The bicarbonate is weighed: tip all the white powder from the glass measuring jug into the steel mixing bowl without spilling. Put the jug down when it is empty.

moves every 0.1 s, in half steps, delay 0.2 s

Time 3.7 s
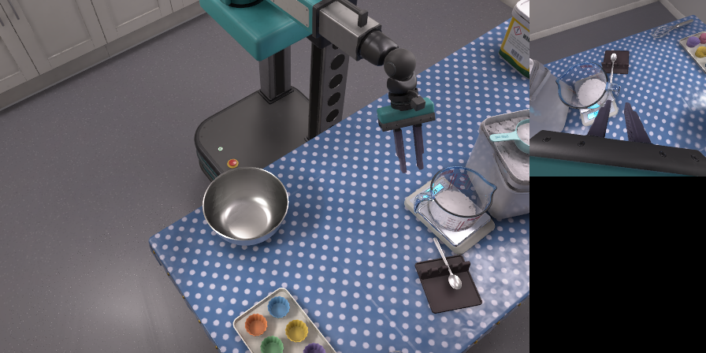C556 R581777443519586452402514486031e552719496

R512566462
R517572458500502500500
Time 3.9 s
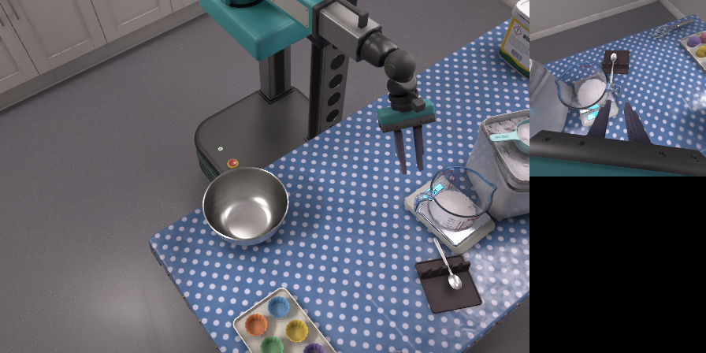C556 R581781441519586452402514487031e553722493

R513570460500502500500
R512562465
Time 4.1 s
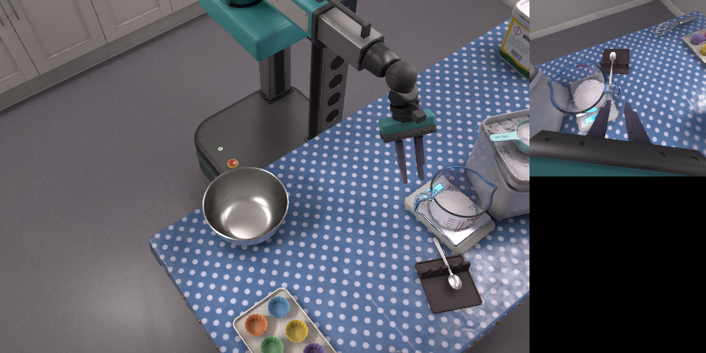C556 R583788437518586452402514487031e555729489

R511556468
R510552471
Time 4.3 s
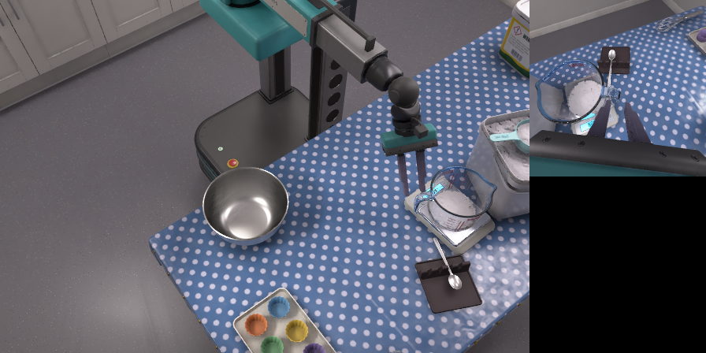C556 R584795433518586452402514488031e557735485

R508546474
R508536479
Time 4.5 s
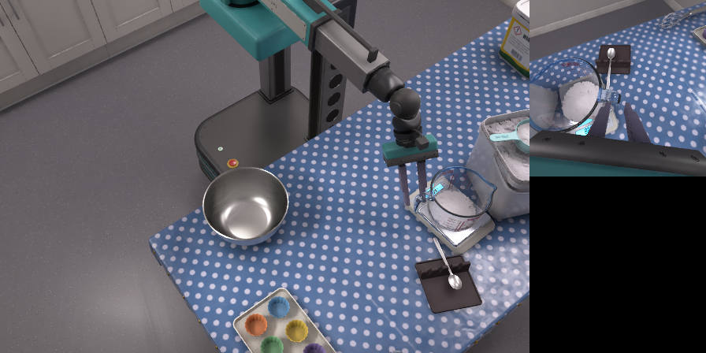C556 R586801429518586452402514488031e559740482

R504522488
hold
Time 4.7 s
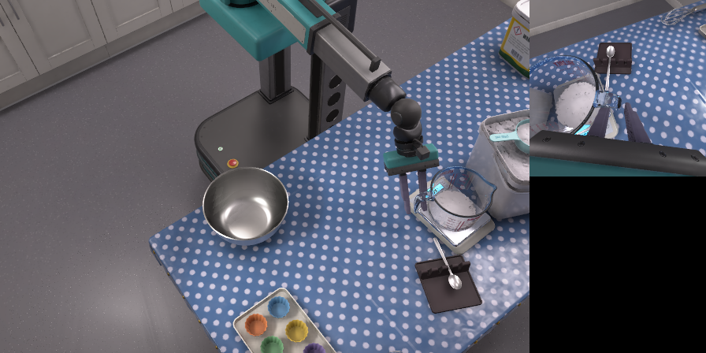C556 R587806427518586452402514488031e560743480

hold
R500498500500500500469
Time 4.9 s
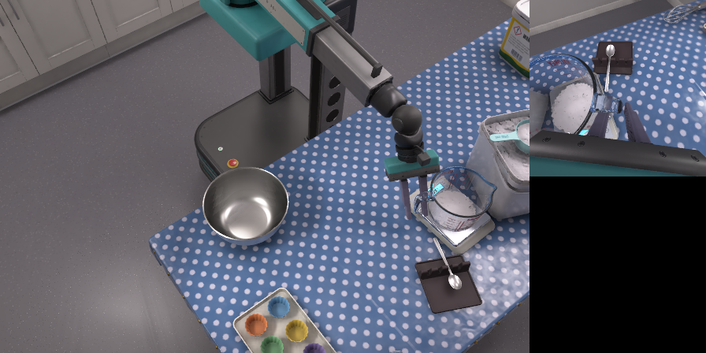C556 R587808426518586452402514488031e560745479

hold
hold
hold
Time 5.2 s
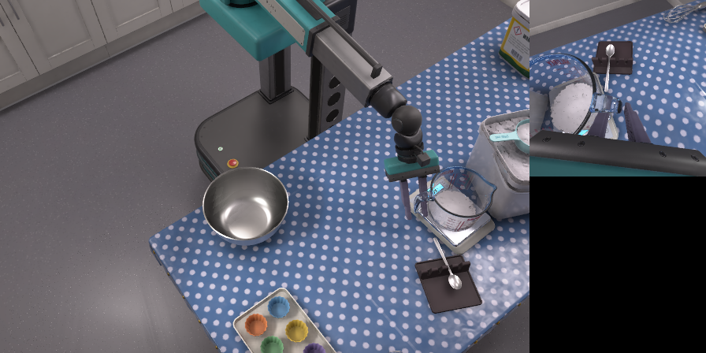C556 R587808426518586452402514488031e560744479

hold
hold
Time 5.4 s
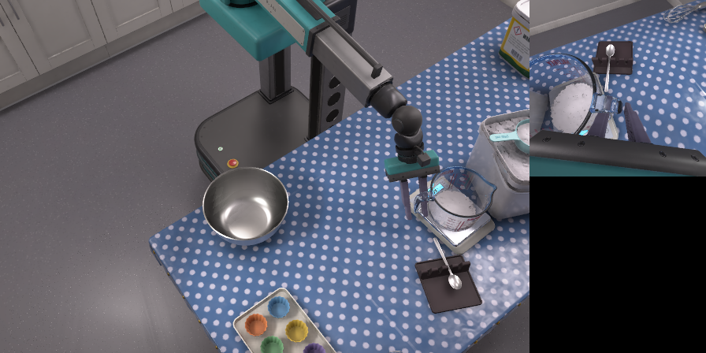C556 R587808426518586452402514488019e560744479

hold
hold
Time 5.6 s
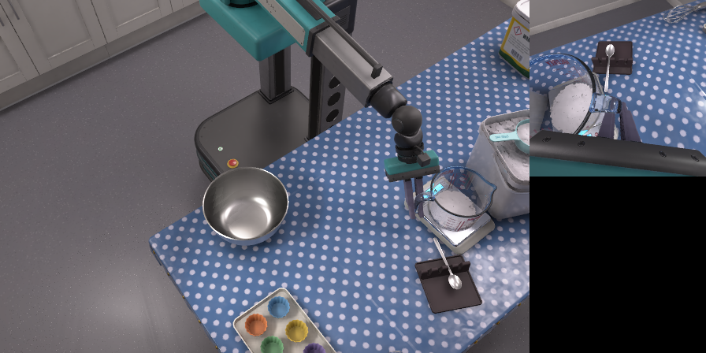C556 R587808426517586452402513488010e560745479

hold
hold
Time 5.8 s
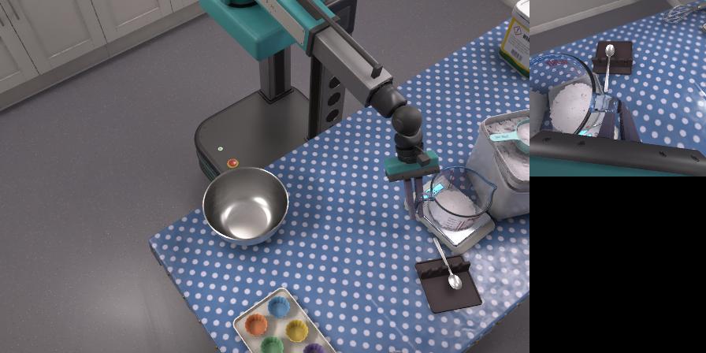C556 R587808426518586452402513488010e560745479

R500486500501500497500
R499470498501500495500
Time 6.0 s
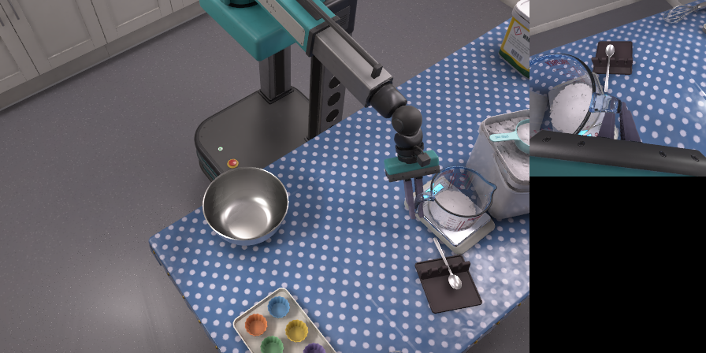C556 R587808426518586452402513488010e560745479

R495454496502500492500
R493446497500500488500
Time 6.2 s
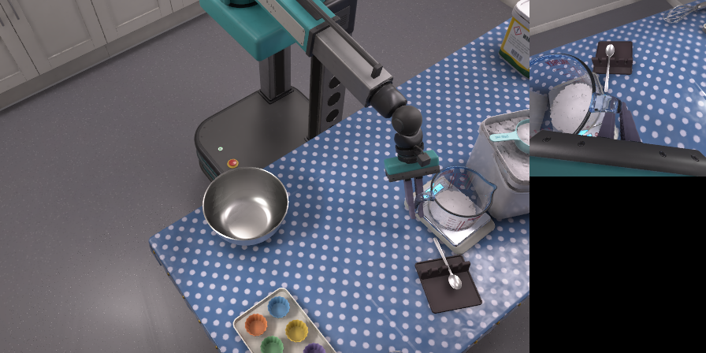C556 R587807426518586452402514488010e560742479

R495448496
R495452499
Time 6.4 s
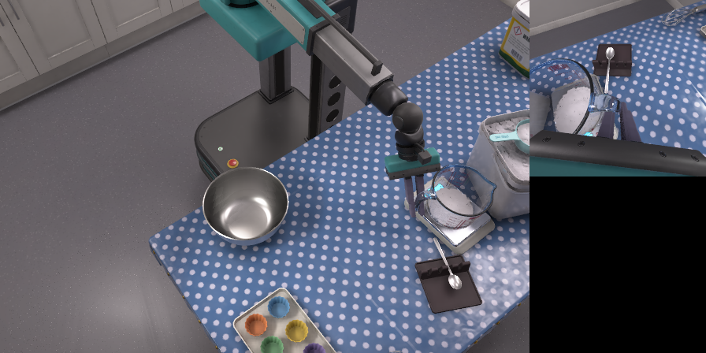C556 R586803425518586452402514488012e558738479

R496468500
hold
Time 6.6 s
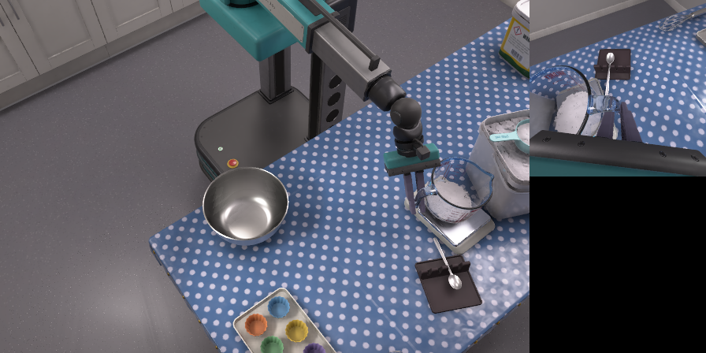C556 R586798424520585452402516488013e557735479

hold
hold
